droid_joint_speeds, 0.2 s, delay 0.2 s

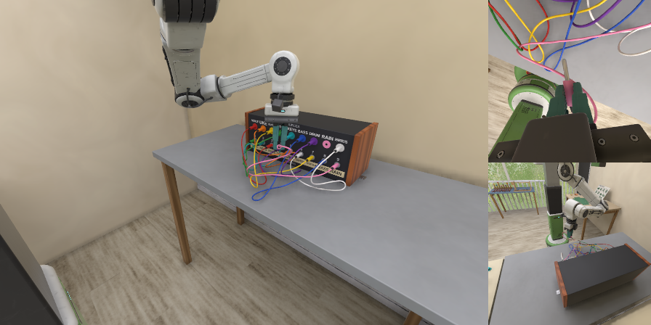R joints -64 54 102 132 -60 -107 -103, 571 -61 1026, -8 -2 -100, 57 -82 -3, 12. Torso joints 600. Base. Camera 18 -404 1289, 67 59 -45, 65 -76 -3

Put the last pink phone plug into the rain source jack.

[0.51, 0.32, 0.11, -0.31, 0.49, 0.50, 0.67, 1.00, -0.003, 0.000, 0.000, 0.00]
